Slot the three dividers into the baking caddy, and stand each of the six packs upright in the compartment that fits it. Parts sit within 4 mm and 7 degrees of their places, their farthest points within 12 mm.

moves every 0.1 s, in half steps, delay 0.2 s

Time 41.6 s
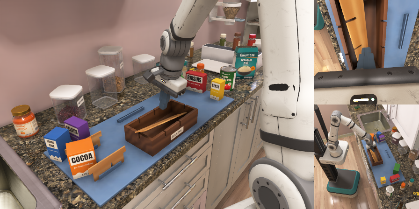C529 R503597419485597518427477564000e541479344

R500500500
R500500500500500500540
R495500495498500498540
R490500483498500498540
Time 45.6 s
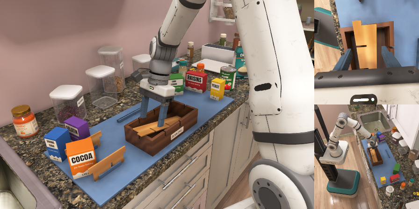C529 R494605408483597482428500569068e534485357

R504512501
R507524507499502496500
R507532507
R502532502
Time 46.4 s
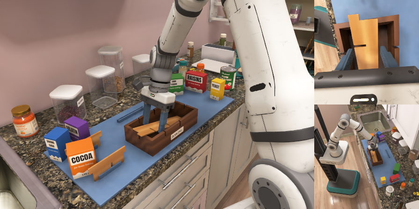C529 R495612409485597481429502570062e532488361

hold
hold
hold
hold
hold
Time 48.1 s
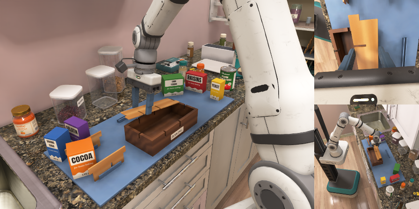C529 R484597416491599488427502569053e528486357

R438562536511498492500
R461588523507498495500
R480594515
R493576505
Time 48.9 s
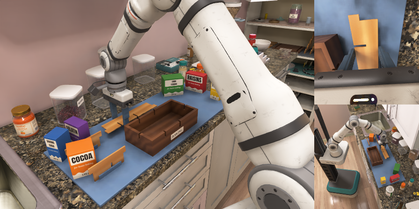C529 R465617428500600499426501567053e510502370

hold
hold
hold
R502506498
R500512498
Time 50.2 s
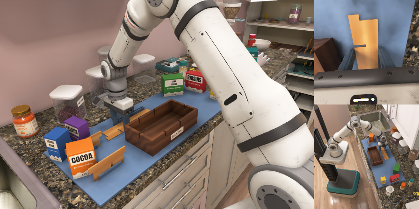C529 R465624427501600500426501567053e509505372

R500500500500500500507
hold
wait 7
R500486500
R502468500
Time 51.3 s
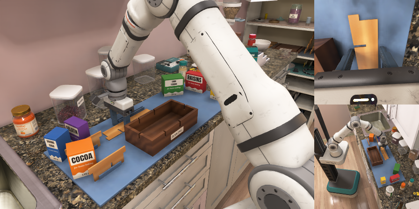C529 R465624427501600500426501567060e509505372

R504442499
R510428501500500500460
R531442506500500500460
R556472509498500500460
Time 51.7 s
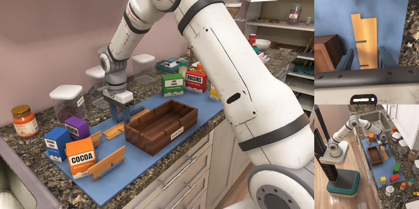C529 R465616427501600500426501567060e511502369

R570510513498500500460
R568534513500500500460
R545542508500500500461
R519536504
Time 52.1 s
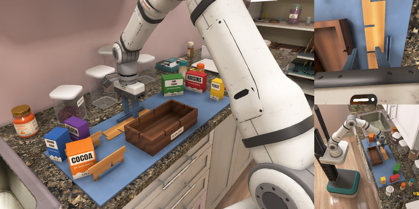C529 R477612430500600499426501567034e517497368

R504520501
hold
hold
R500500498
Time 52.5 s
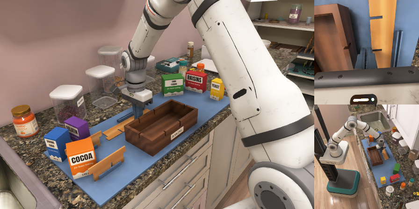C529 R481618431500600499426501567000e519499371

hold
hold
R497510496
R495522493
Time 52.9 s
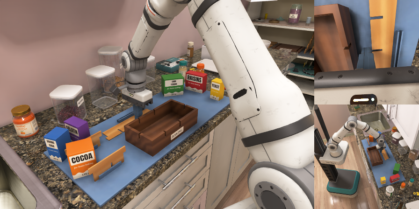C529 R481618430500600499426501567000e519499371

R495528495
R498524498
R498516502
R498508502
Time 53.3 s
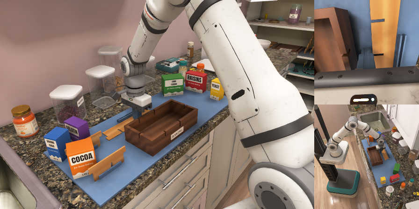C529 R480623429500600499426501567000e517500372

R495504505
R491504507
R489504510
R489504510
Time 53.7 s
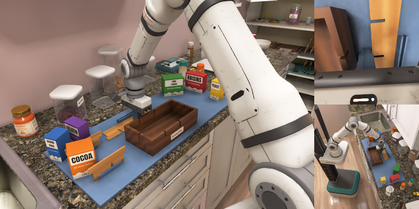C529 R480624430500600499426501567000e516501373

hold
hold
hold
hold
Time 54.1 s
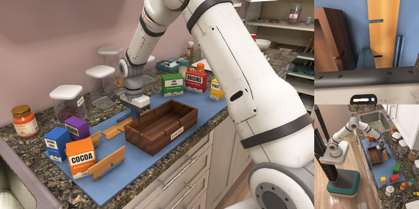C529 R479624431500600499426501567000e516502374

R496502503
R496500503
R498498502
R498490502
R496484503
R497478504
R495476505
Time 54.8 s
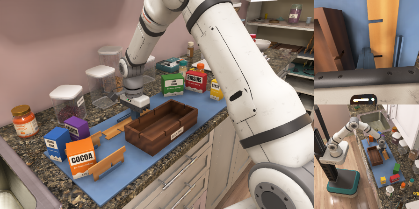C529 R479623431500600499426501567000e516502373

R491472507502500502500
R489472510
R486474514
R484478516
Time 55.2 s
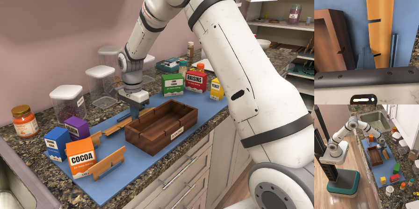C529 R478619432500600499426501567000e517500372

R484482516
R482486517
R482490517500500500500
R482490517
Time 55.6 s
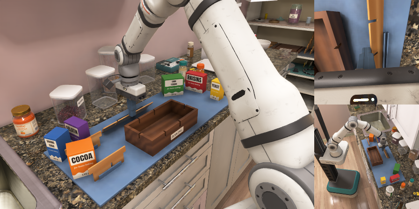C529 R475614434500600499426500567000e516500371

R484492514
R484494514
R485496512
R489498510
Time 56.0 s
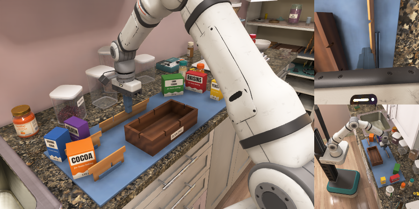C529 R471612438500600499426500567000e515502373

R495500505
hold
hold
R498500502
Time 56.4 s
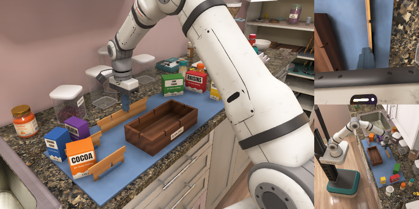C529 R469611440500600499426500567000e513504374

R496500503
hold
hold
hold
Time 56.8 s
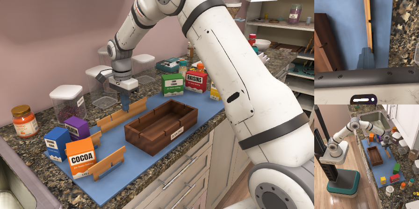C529 R468612440500600499426500567000e513504374

R500486500
R498472500
R494448499495500495500
R490432497488500487518
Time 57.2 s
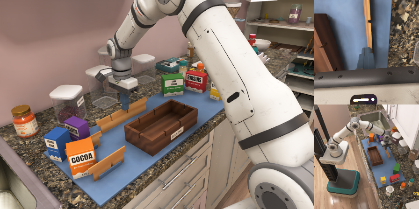C529 R468610440500600500426500567000e513504374

R486438498486500486500
R488458500488500487500
R492486499493500491500
R496506499
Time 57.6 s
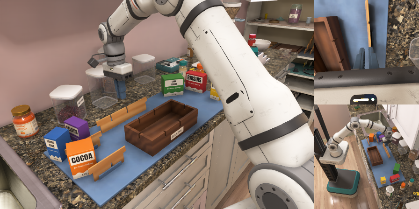C529 R466598440508599492426511567013e512504373

hold
R500504500
hold
hold
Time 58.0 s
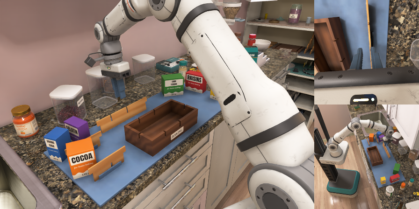C529 R465598440511599490427514566018e510507375

R500510500
R502520500
R500538500
R498552502
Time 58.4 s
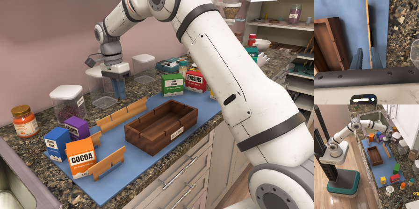C529 R465599440510599490427514566018e510507375

R500560500
R500556500
R500542498
R500528500500500500482
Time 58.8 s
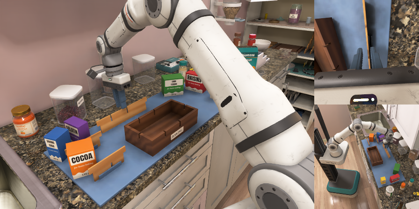C529 R465610440511599490427515566018e508511377

R500514500
R502506500
hold
R500500500
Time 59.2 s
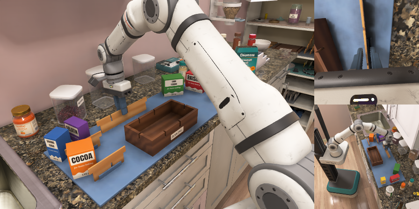C529 R465615440511599490427515566012e507513379

hold
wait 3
R500486500
R502470498
R515456490503500504500
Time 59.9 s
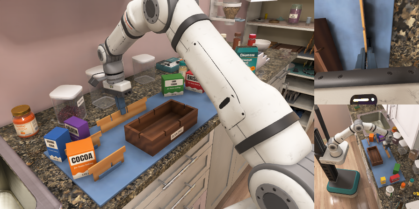C529 R465616440511599490426515566003e507513379

R532452482507500505500
R555450471511500511500
R572452462516500514500
R583456455516500514500
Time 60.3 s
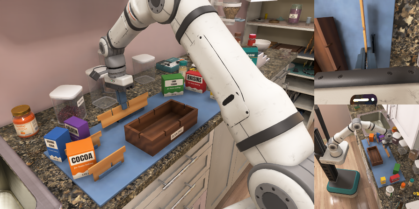C529 R468608438509599492426512567003e511506375

R584460452516500514500
R583466455518500516500
R583470455518500516500
R581480455516498514500
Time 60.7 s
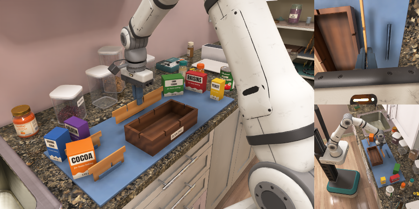C529 R484599430498600504426496567003e526489360

R571492460514498512500
R547510476509500509500
R523520489
R506518497
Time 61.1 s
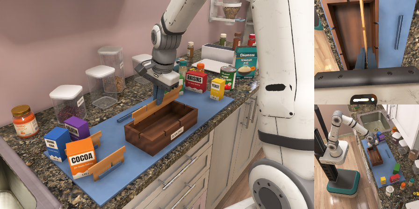C529 R500595420486598516427479565003e539479345

hold
hold
R500498500502500500500
hold
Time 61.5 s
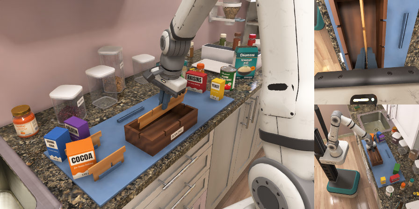C529 R503598419485597518427477565003e541479344

hold
R500502500
R500504500
R498508500
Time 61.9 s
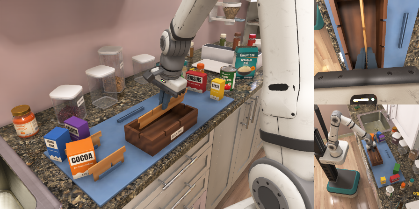C529 R503597419485597518427477564003e541479344

R500510500502500500500
R498508498
R497506496
R496504497
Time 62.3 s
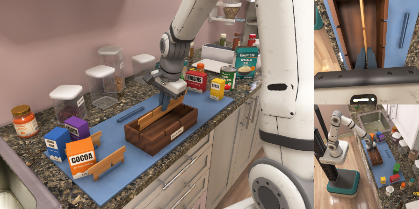C529 R503599419485597519427476564003e540479345

R497504496
R497504496498500502500
R500508498
R500510500497498504500
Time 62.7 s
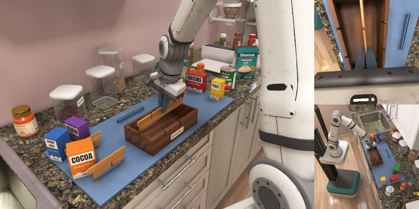C529 R503600418485597519427476564003e540479345

R502510502495498505500
R502506502495500505500
hold
hold
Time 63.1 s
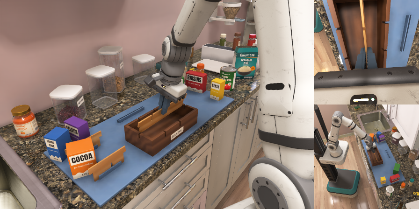C529 R503602419482597516428476564003e540480347

hold
R500508500
R500516500
R502520498498500500500
R502520498
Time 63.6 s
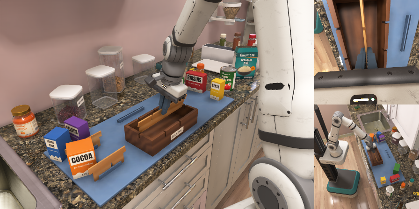C529 R503603419481597516428475565003e540480348

R500522498
R500522500
R500516500
R502508498
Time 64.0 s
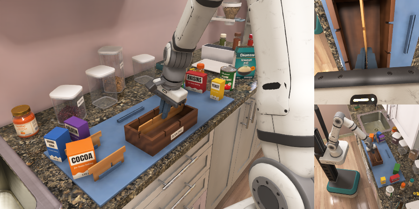C529 R503607419481597515428476565003e539481351

R503506496498500498500
R505506493495500495500
R505504495490500489500
R505502493484500484500
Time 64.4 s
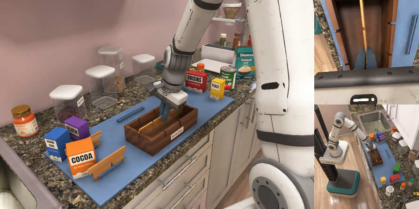C529 R503609418481597515428476565003e538482352

R503504494479500477500
R502504498476500475500
R502502498484500484500
hold
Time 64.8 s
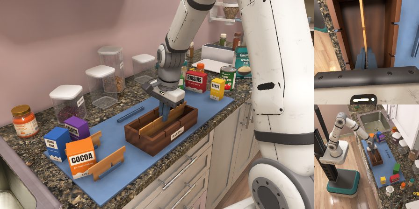C529 R504609418492600506426490566003e535484355

hold
hold
R500506500500500498500
R500514500
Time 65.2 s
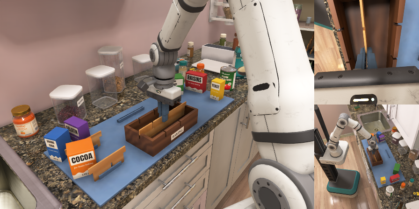C529 R504610418499600499425500567003e533486358

R500518500
R500516500502500500500
R500510500
hold
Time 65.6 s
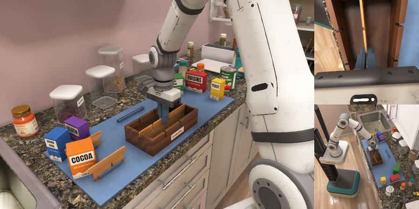C529 R504612418500600498425501567003e532487360

hold
hold
R500500500500500500511
hold
hold
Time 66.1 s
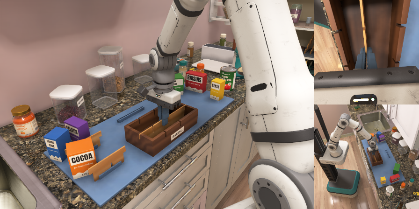C529 R504613418500600499425501566003e532487360

hold
hold
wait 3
R498486498
R493472491
